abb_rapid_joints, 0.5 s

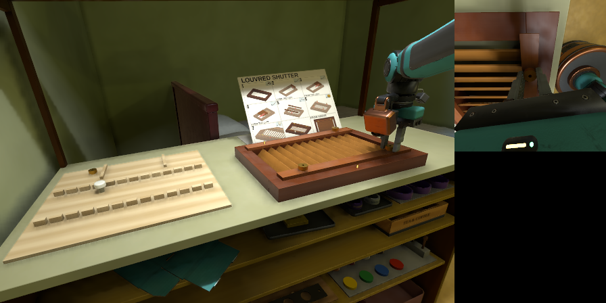R joints 18 -2 105 0 76 -136, 605 -177 66, 0 0 -100, -88 -47 0, 24. Base. Camera -43 322 346, 93 -2 -37, -4 -100 -7
MoveAbsJ [18.0,-1.9,105.4,0.0,76.2,-135.9], vmax, fine, tool0;
g_MoveTo 24.1;
Set_base [0.0,0.0,0.0];

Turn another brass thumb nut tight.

MoveAbsJ [18.0,-1.8,105.3,-0.1,76.5,-64.3], vmax, fine, tool0;
g_MoveTo 20.7;
